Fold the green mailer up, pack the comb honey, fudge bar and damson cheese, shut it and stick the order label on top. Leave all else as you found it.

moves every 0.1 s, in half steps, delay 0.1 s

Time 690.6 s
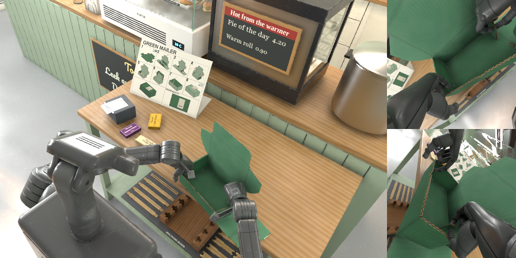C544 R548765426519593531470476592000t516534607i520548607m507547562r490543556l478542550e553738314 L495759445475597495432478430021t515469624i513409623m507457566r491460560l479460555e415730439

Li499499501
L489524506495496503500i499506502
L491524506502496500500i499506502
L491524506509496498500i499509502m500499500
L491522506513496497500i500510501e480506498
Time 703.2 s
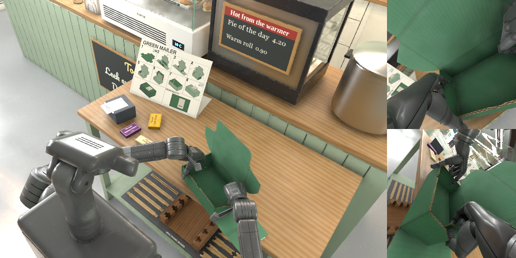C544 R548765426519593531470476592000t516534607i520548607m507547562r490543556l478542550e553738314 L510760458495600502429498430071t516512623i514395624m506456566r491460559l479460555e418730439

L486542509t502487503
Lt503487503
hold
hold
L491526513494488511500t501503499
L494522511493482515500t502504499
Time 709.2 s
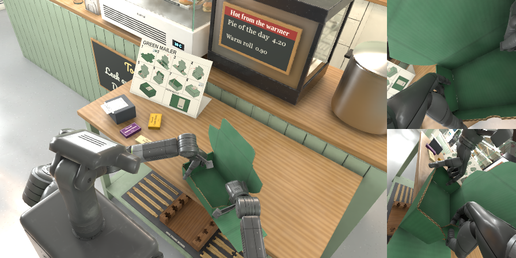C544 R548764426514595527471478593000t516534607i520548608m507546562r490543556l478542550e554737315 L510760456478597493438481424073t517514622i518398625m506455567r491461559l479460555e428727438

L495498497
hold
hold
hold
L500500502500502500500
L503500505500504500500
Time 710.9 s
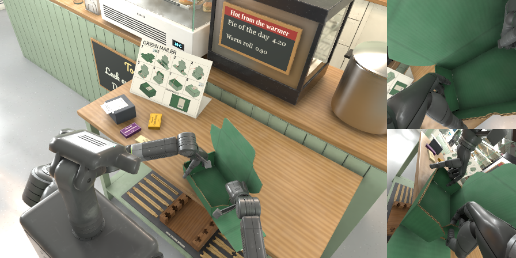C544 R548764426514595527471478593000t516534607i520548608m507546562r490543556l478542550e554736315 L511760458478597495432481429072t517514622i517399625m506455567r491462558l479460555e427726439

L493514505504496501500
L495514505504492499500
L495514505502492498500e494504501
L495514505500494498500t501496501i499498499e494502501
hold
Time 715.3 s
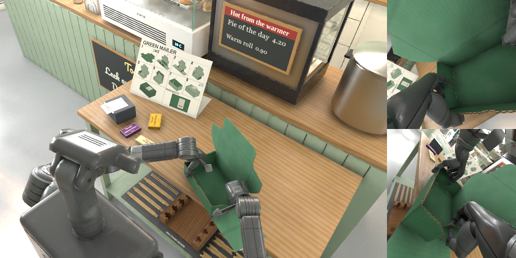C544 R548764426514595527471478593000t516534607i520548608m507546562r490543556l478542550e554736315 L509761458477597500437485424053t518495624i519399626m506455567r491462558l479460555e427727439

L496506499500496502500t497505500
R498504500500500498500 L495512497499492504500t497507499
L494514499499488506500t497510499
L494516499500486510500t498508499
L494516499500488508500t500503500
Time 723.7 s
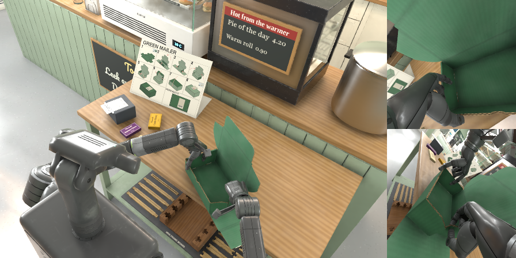C544 R548764426516595527470478593000t516534607i520548608m507546562r490543556l478542550e554736315 L510758464480597488434478428054t516497625i523400625m506455567r491462558l479460555e428724440

L489524504
L487528503497500504500
L487532503
L485536503497498505500
L485540501497498505500
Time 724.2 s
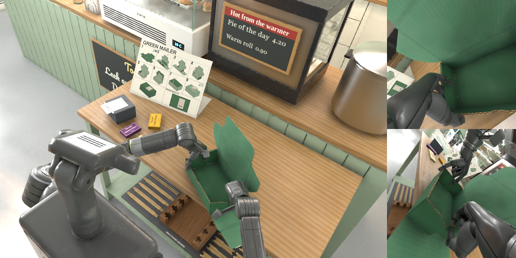C544 R548764426516595527471478593000t515534607i520548608m507546562r490543556l478542550e554736315 L510758465481598490432480429053t518497625i522402626m506456567r491462558l479460555e427724440

L484540501
L484540501
hold
hold
hold
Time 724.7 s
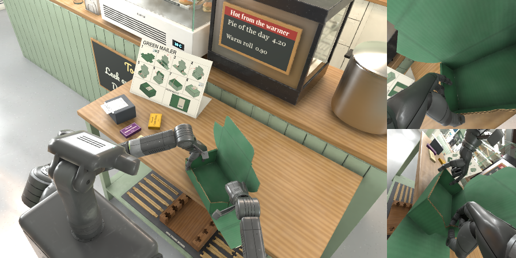C544 R548764426516595527470478593000t515534607i520548608m507546562r490543556l478542550e554736315 L510759465482598493431482430052t518496625i522402626m506456567r491462558l479460555e426725440

L488526498493496507500
L491514494493496505500
L496502491495496503500
L495492487498498502500
L484490478
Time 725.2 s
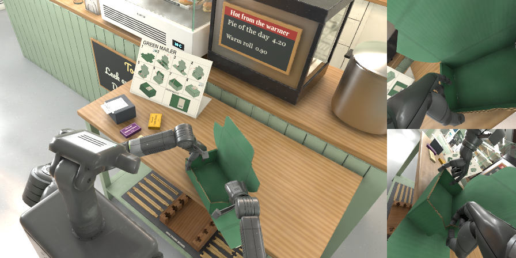C544 R548764426515595527470478593000t516534607i520548608m507546562r490543556l478542550e554737315 L510759464482598491432481430052t518495625i520400625m506455568r491462558l479460555e426725440

L467490471498498500500
L456494466
R498500498 L466496479
L484498491
hold
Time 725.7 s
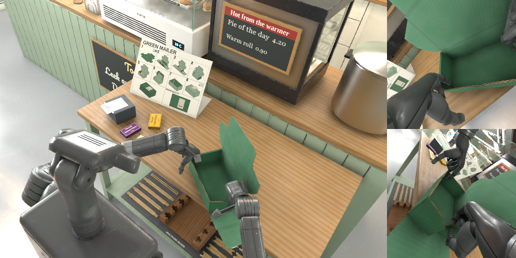C544 R548764426516595527471478593000t516535607i520548608m507545562r490543556l478542550e554737315 L503757458482598491432481429052t518494625i518399625m506455568r491462558l479460555e419728440

hold
R500498498 L489496494
R500498498500498498500 L478496487502502500500
L469498483
L465498481
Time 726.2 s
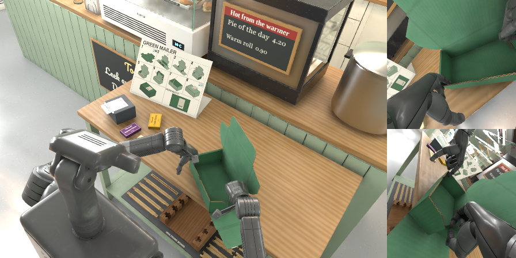C544 R548764426516595527470478593000t516535607i520548608m507545562r490543556l478542550e554736315 L500757457482598491431481430052t518494625i518399625m506455568r491462558l479460555e417728440

L468498479
L471500474
L476498469500504500500
L477498463500506500500
L476498458500506500500
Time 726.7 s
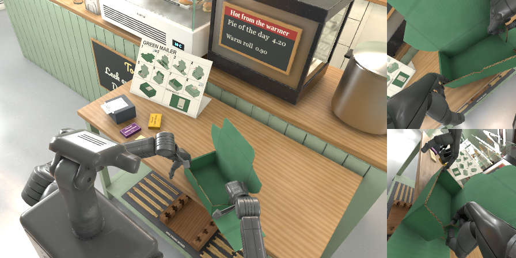C544 R548764426516595527470478593000t516535607i520548608m507545562r490543556l478542550e554736315 L493757450482598492430482431052t518494625i518399625m506455568r491462558l479460555e410730439

R498500498 L475500454498506500500
L477500452498506502500
R496498497 L481498453500504502500
L485498454500504500500
L486498456500506500500
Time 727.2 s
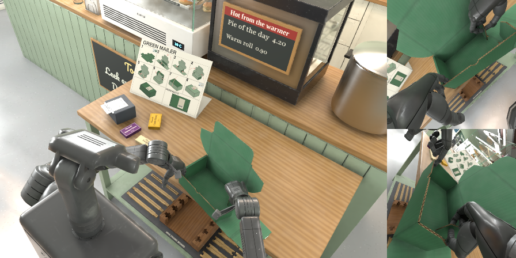C544 R548764426516595527470479593000t516535607i520548608m507545562r490543556l478542550e554736315 L488757439481598493427481434052t518494625i518398625m506455568r491462558l479460555e406732437

L487500463
R498498498 L492500470
L493498474500502500500
R498498498 L494498478500504500500
L495498485
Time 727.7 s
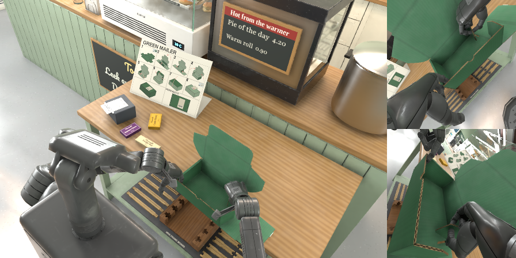C544 R548764426516595527470478593000t516535607i520548608m507545562r490543556l478542550e554736314 L485757431481598493425481436052t518494625i518398625m506455568r491462558l479460555e405735436

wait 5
R498498498 L500498498
hold
L500498498
R498498498
hold
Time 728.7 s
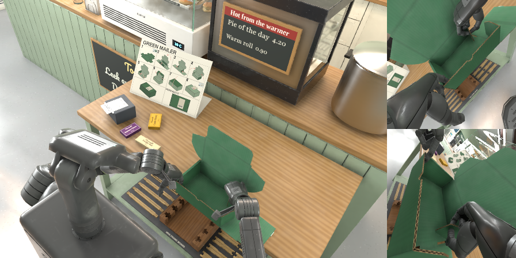C544 R548764425516595527470478593000t516535607i520548608m507545562r490543556l478542550e554737314 L485757430481598493425481437052t518494625i518399625m506455568r491462558l479460555e405735435

hold
L504466501t497500499i497510501m500501507r499497508l500501505
L512436502500502500500t497494499i497515501e531464529
L525432505498514498500t497492499i498515500r499498506e531448539
L533452507499526496500t499490500i499499500e522456531
L537474508499534494500t500490500i500494500
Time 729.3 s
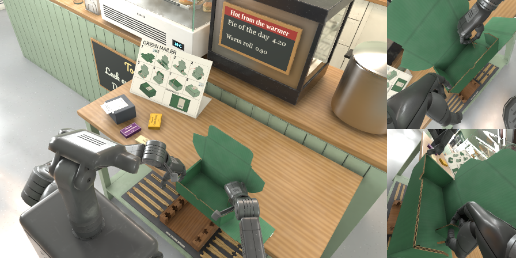C544 R548764425516595527470478593000t516535607i520548608m507545562r490543556l478542550e554736314 L489747431482598494421482442038t515488624i515414625m506456574r490460566l478461560e410729440

L538488506497536493500t500499500i500507500m500500499
L537496508497536493500t500490498i501522499m500500497r500500498l501499498
L535498507498536491500t500499500i500502500m500501500r500500501l501500500
L535498507500536492500t500498500i500498500m500500501r500500501
L535498507500536492500t500501501i499500500l500500501e511504496
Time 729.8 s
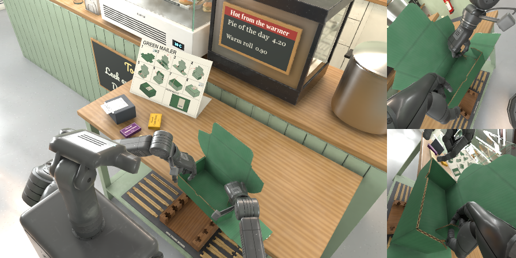C544 R548764425516595527470478593000t516535607i520548608m507545562r490543556l478542550e554737314 L499745433486599498406486470026t515479624i515419626m506457573r490460565l479461559e413725443

L535500507498538491500i500508500e515504495
L535500507498538491500t500494499
L535498507498536491500t501479495i502519496m500500497r500500497l500500498
L535498507500536492500t500501500i500503500m500500501r499500500l500500499
L535500507499536494500m500500501r500500501l500500501
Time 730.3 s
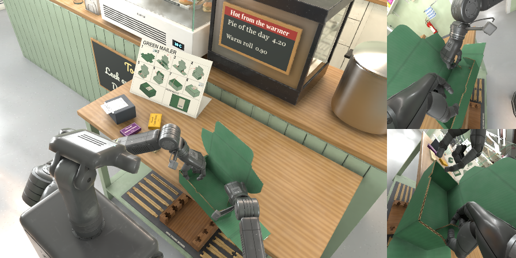C544 R548764425516595527470478593000t516535607i520548608m507545562r490543556l478542550e554736314 L509745435492600500400492503007t516467622i516433624m506456573r490460565l479461559e417725442

L535500507499538494500l500500501
L535500509498538491500
L535504507498536491500
L533520509499532494500
L527542506499528494500
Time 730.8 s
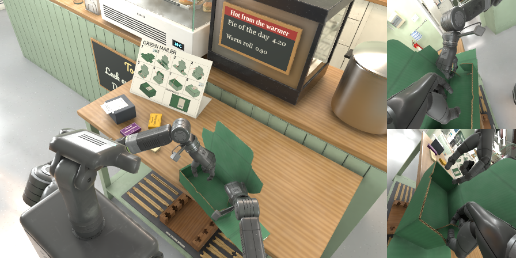C544 R548764425516595527470478593000t516535607i520548608m507545562r490543556l478542550e554737314 L518746438498600500406498535022t515479624i515427626m506456574r490460566l478461560e424722442

L516566503499518496500
L504582501
L498588500
L498584500
L498562498
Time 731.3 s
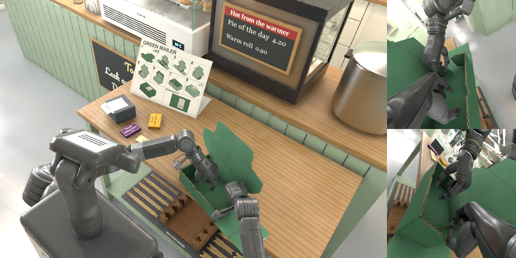C544 R548764425516595527470478593000t516535607i520548608m507545562r490543556l478542550e554737314 L522765439500600499411500545022t515479624i515427626m506456574r490460566l478461560e427728438

L498536498
L498518500
R498498500500502500500 L496522501
R497498505500512502500 L496524501
R498498512500526502500i504483484
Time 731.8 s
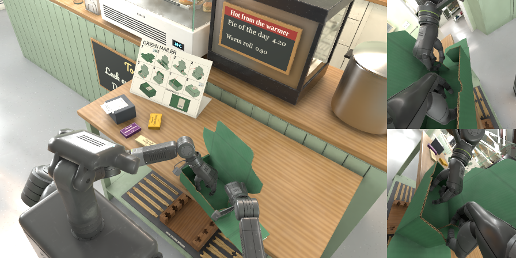C544 R548764425517595527471479593000t516535607i520548608m507545562r490543556l478542550e554736314 L522770438501600500411501545022t515480624i516429625m506456574r490460566l478461560e427730436

R497498516502532500500 Lt499498500i499498500
R499498516502534500500
R499498516502536500500
R501498516500536500500 Li499498500
R501498516500534500500
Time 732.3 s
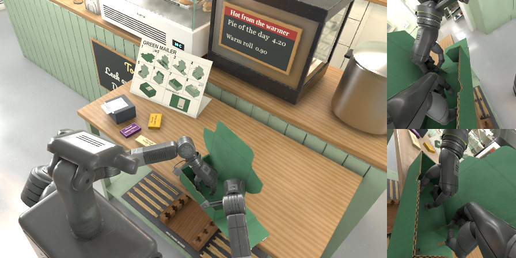C544 R547764428523595522498478598000t516535607i520548608m507546562r490543556l478542550e547742319 L522771438501600500411501545022t515480624i515428625m506456574r490460566l478461560e427730436

R499496514502532500500 Lt499498500i499497500
R500496508502522500500 Lt500496500i500502500r500500499
R499496504 Lt501491499i501508499m500500497r500500497l501500498
Lt501484497i502515497
Lt501481496i502517496m500500497r500500497l501500497
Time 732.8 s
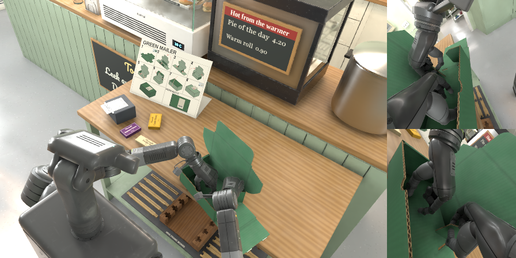C544 R548764430527595517515478596000t516534607i520548608m507546562r490543556l478542550e540746324 L522771438500600500411500545021t516479624i516431625m506456573r490460564l479461559e427730436

Lt500484497i501508498m500500497r500500497
Rt502508496i502490493 Lt498503501i498486503m500500502r500500502l500500502
Rt499500500i500499500 Lm500501503r500500502
R498494502t500499500i500501500 Lt497505502r500500502l500500502
R500494502t500498499i500502500 Li498491502m500500502r500500502l500500501
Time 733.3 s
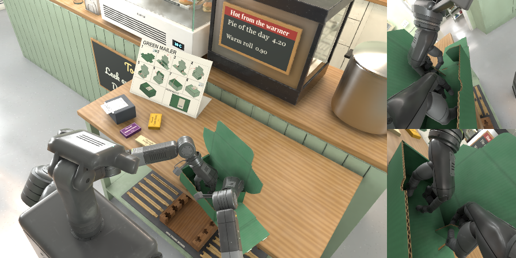C544 R548764430527595518515478596000t516534608i520548609m507545563r490543556l478542550e540746324 L522771439500600500411500545018t516478624i516434624m506457573r490460564l479461559e427730436

R500494502t501498499i500502500 Lt497502501i499492501
R502496500t501497500i500503501 Li499493501m500499501
R500484498t501492499i499512500m500499504r500498503l501498502
R497462495t501487500i498517500m500499506r500497504l501498505 Li499495501
R496444489500496502500t499482499i497519499m499500506r500498507l500499504
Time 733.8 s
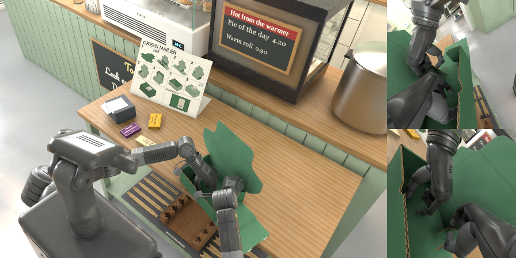C544 R547761430527595518515477596010t516526607i519557609m507544565r490542558l479540552e540746325 L522770438500600500410500545022t516479625i515428625m506456574r490460566l479461560e427730436

R499440484497488505500t499486498m499500506l500499506 Lt497501500i499494501
R509452477496480509500t499495499m500499505r500500504
R516468473496472511500t500503499m500499504
R520478471497466514500t501506499r500500502l500500502
R522482472497464516500t501506499
